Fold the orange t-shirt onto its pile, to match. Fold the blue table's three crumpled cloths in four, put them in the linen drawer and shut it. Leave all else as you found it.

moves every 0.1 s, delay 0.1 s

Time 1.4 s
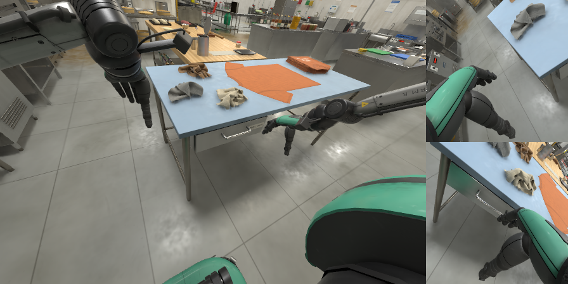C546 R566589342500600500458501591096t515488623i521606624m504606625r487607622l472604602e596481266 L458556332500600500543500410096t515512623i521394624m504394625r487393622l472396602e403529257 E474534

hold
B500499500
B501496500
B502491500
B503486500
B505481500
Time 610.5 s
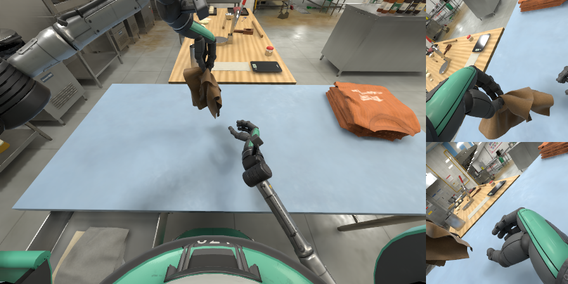C553 R520601346442522578580500560028t515525625i521568626m504568625r488568622l472571610e565604219 L492556371500600500434500424001t515457623i521441625m504442625r487447622l472446609e414530298 E500548

R499498503e505500506 L500499499500490500500
R499498502500501500500t500501500e505500506 L500500499500492500500
R499498502500501500500e502500505 L500499500500493500500
L500499500500493500500
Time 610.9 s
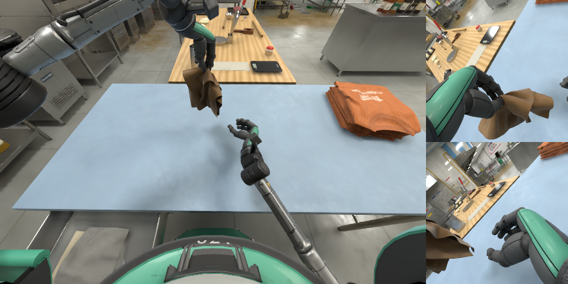C553 R520600348443521579581501559027t515526625i521568626m504568625r488568622l472571610e566604222 L492556370501600500446500416000t515457623i521442625m504442625r487447622l472446609e414529298 E500548

R500499501 L500499500500494501500
R500499501500501500500 L500500499500496501500e502495501
R500499501 L500500500500497500500e500496500
L500500500
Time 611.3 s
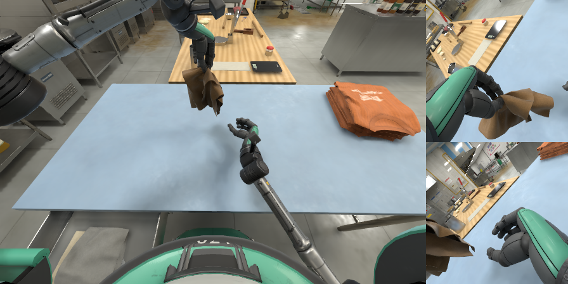C553 R520600348443521580581500558027t515526625i521568626m504568625r488568622l472571610e566604222 L492556370500600500452500412000t515457623i521442625m504442625r487447622l472446609e414528298 E500548

L500500500500499500500
hold
hold
R500500500
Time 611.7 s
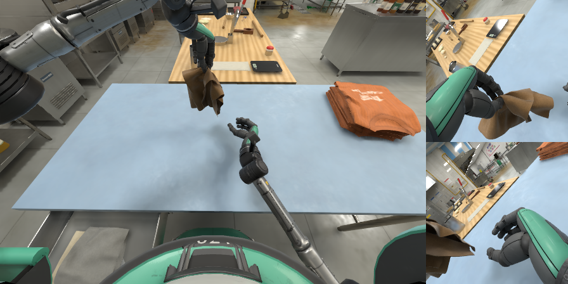C553 R520600348443521580582500558027t515526625i521568626m504568625r488568622l472571610e565604222 L492556370500600500453500411000t515457623i521442625m504442625r487447622l472446609e414528298 E500548

hold
hold
hold
L500499499
hold
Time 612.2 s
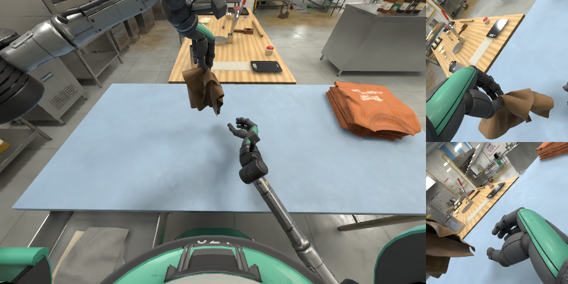C553 R520600348443521580582500558027t515526625i521568626m504568625r488568622l472571610e565604222 L492556370500600500453500412000t515457623i521442625m504442625r487447622l472446609e414528298 E500548

hold
hold
hold
hold
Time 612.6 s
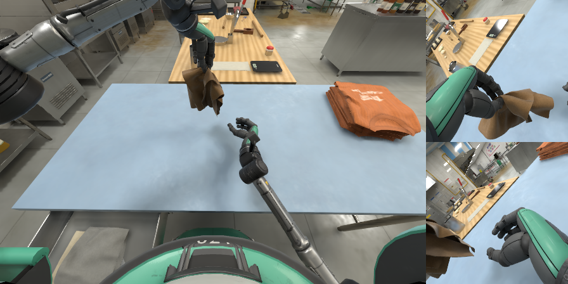C553 R520600348443521580582500558027t515526625i521568626m504568625r488568622l472571610e565604222 L492556370500600500453500412000t515457623i521442625m504442625r487447622l472446609e414528298 E500548

hold
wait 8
R499499501
R498498502
R497498504
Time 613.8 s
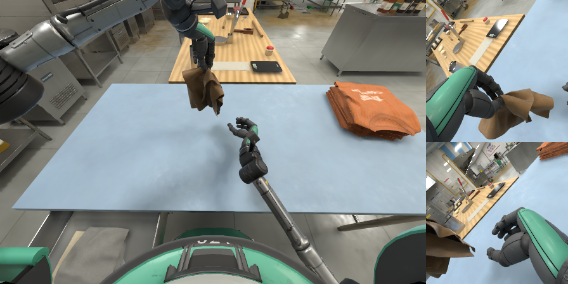C553 R519599349443521580582500558027t515526625i521568626m504568625r488568622l472571610e565604223 L492556370500600500453500412000t515457623i521442625m504442625r487447622l472446609e414528298 E500548

R497498505
R497497505
R496496506
R495496507e500500511
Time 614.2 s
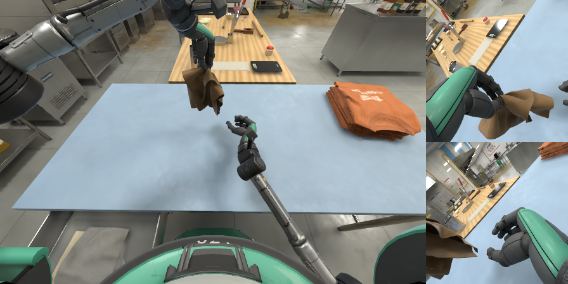C553 R518599351444521580582501558027t515526625i521568626m504568625r488568622l472571610e564604225 L492556370500600500453500412000t515457623i521442625m504442625r487447622l472446609e414528298 E500548

R494496508e503499513
R494497508e504499514
R494497509e503500514
R494497509e499500513
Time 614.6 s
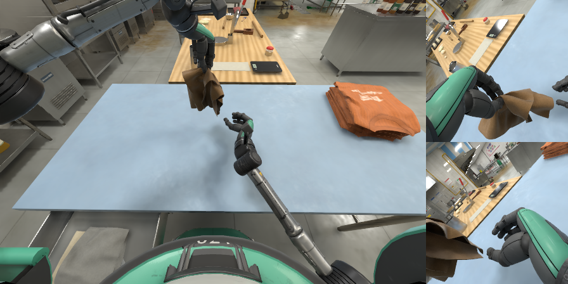C553 R515597355443521580582500558027t515526625i521568626m504568625r488568622l472571610e565604232 L492556370500600500453500412000t515457623i521442625m504442625r487447622l472446609e414528298 E500548

R493498509e496500511
R493498509e497499512
R493499510e500499514
R493499510e501499515
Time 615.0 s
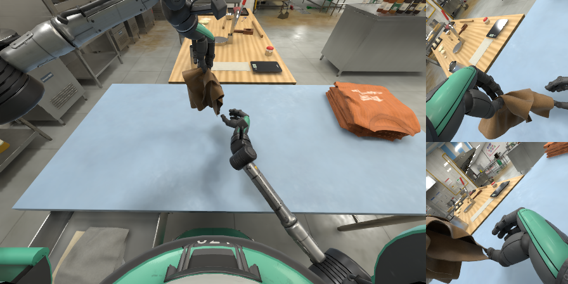C553 R512597359443521580582501558027t515526625i521568626m504568625r488568622l472571610e564604237 L492556370500600500453500412000t515457623i521442625m504442625r487447622l472446609e414528298 E500548

R493500510e500498514
R493500509e498498512
R493500508
R494500508
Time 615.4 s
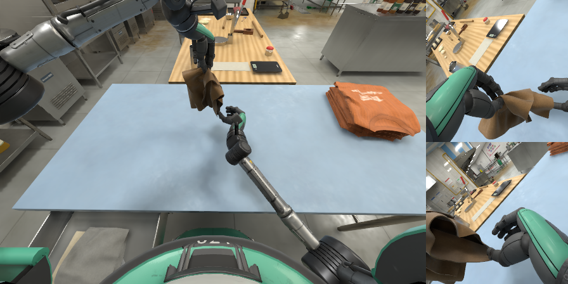C553 R510597363443521580582500558027t515526625i521568626m504568625r488568622l472571610e563603241 L492556370500600500453500412000t515457623i521442625m504442625r487447622l472446609e414528298 E500548

R494500508
R494501508
R495501507
R496500506
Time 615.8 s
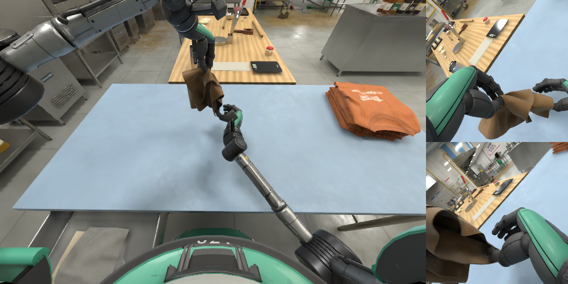C553 R507597367443521580582501558027t515526625i521568626m504568625r488568622l472571610e560603245 L492556370500600500453500412000t515457623i521442625m504442625r487447622l472446609e414528298 E500548

R496500504
R497500503
R498500502
R499500502
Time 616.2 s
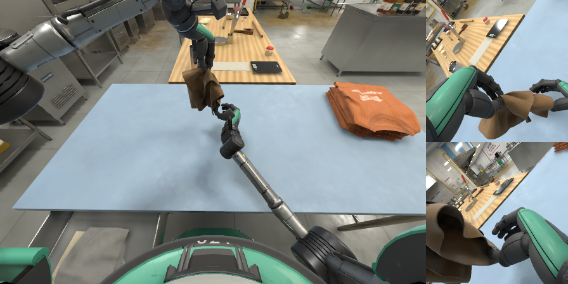C553 R506597368443521580582500558027t515526625i521568626m504568625r488568622l472571610e558603247 L492556370500600500453500412000t515457623i521442625m504442625r487447622l472446609e414528298 E500548

hold
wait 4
R499499501i500499500m500499500l500499500
R499499503t500501500m499500500r500498500l500498500
R498499505i500499500m500499500r500499500
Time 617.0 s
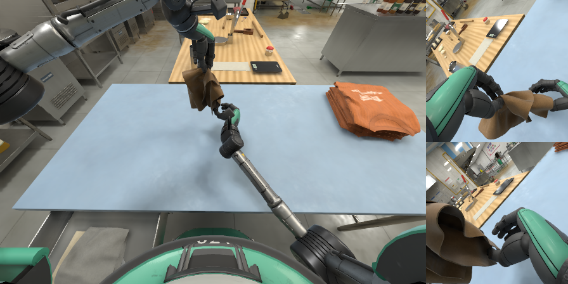C553 R505597369443521580582500558026t515526625i521567626m504568625r488568622l472570610e558603247 L492556370500600500453500412000t515457623i521442625m504442625r487447622l472446609e414528298 E500548

R498499505i500499500r500498500l501498500
R498499504t500501500m500498500r500499500l501499500
R498499504i500499500m499500500r500499500l500499500
R498499503m500499500
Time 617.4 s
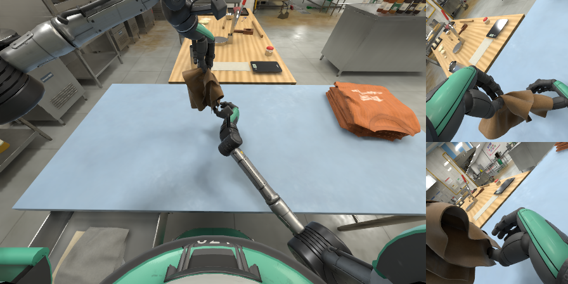C553 R505597371443521580582501558024t515527625i521566626m504566625r488566622l473568610e557602249 L492556370500600500453500412000t515457623i521442625m504442625r487447622l472446609e414528298 E500548

R499499502
hold
hold
Rt500502500i500498500m500498500r500499500l500499500
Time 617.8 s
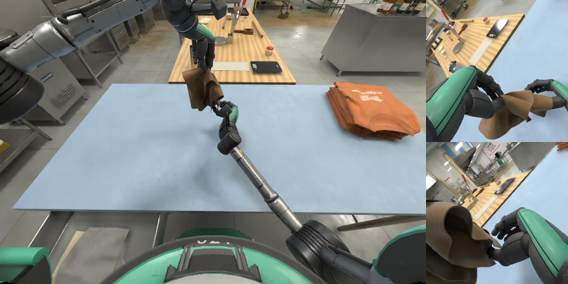C553 R504597372444521580582501558022t515528625i521565626m504565625r488566622l472567610e556602250 L492556370500600500453500412000t515457623i521442625m504442625r487447622l472446609e414528298 E500548

Rt500505499i500497499m500499500r500494500l500494500
R499500500t500503500i500497500m500498500r500497500l500497500
Rt500503499r500495500l501495500
R499499500t500507498i500496499m500498499
Rt500501500i500499500m500499500r500499500l500499500
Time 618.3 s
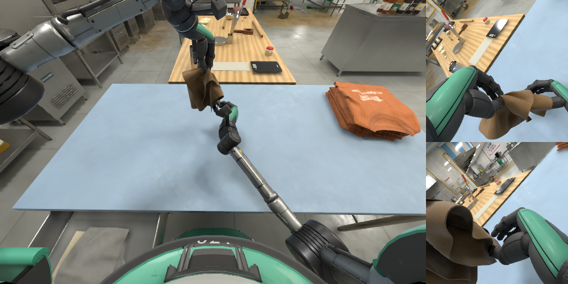C553 R504597372444521580582500558014t515533624i521562625m504563625r488560622l473562610e556602250 L492556370500600500453500412000t515457623i521442625m504442625r487447622l472446609e414528298 E500548

Rt500503499i500498499r500498500l500498500
Rt500506498i500497499m500498499
Rt501508498i500495499m500497499r500498500
Rt501511497i500494499m500496499
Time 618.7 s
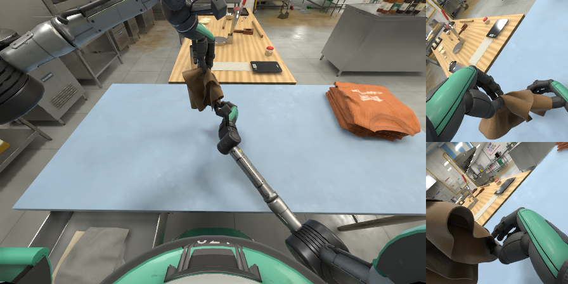C553 R504597372444521580582500558005t516540622i521558624m504561624r488558622l472560610e556602250 L492556370500600500453500412000t515457623i521442625m504442625r487447622l472446609e414528298 E500548

Ri500495498l500499500
Rt501507497i500495498m500497499r500498500l500498500
R499500500t500507497
hold
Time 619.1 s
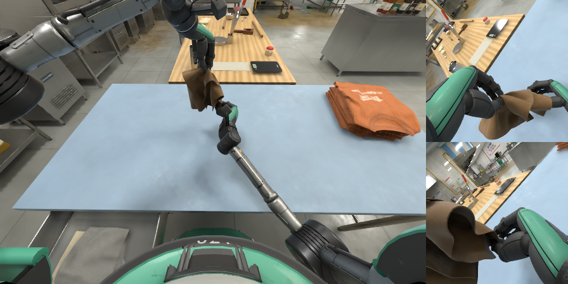C553 R504597372444521580582500558000t516543621i521557624m504558624r488556622l472558610e556602250 L492556370500600500453500412000t515457623i521442625m504442625r487447622l472446609e414528298 E500548

hold
Rr500499500l500499500
Rm500498500
hold
Rt500507498
R500500499i499494498
Ri499493498r500499500
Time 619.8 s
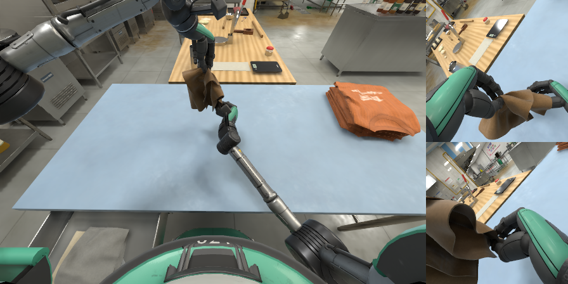C553 R504597372444521580582500558000t516544621i521557624m504558624r488555622l472557610e556602250 L492556370500600500453500412000t515457623i521442625m504442625r487447622l472446609e414528298 E500548

Rt501508497m500498499l500499500
hold
Ri500492498m500497499
hold
Rr500499500l500499500
Rt501510496i499492497
hold
L500500500
R499500498500499499500 L499500500500501500500
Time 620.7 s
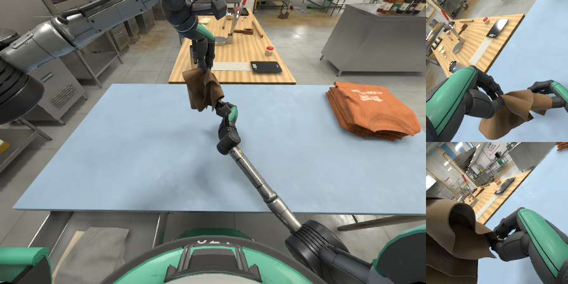C553 R504597372444521580582500558000t516543622i521556625m504557624r488553622l472555610e556602250 L492556370500600500453500412000t515457623i521442625m504442625r487447622l472446609e414528298 E500548

R499501497501499498500 L499501499500502500500
R499501496501499497500 L498502499500503500500
R499502496501499496500e508499502 L497502499500504500500
R498502495501499495500e512498504 L497502499500504500500
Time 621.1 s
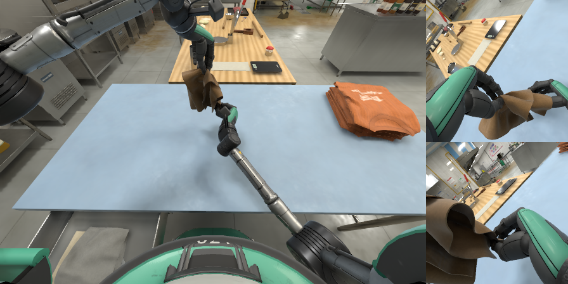C553 R503598370443523579581496559000t516543622i521556625m504557624r488553622l472555610e558602249 L491557370500600500450500414000t515457623i521442625m504442625r487447622l472446609e413529298 E500548

R498502494500499495500e512498504 L497503499500505500500
R498502493500498495500e511499502 L496503499500506500500
R498503493501498494500e509499500 L495503499500506500500
R498503493501498493500 L494504499500506499500
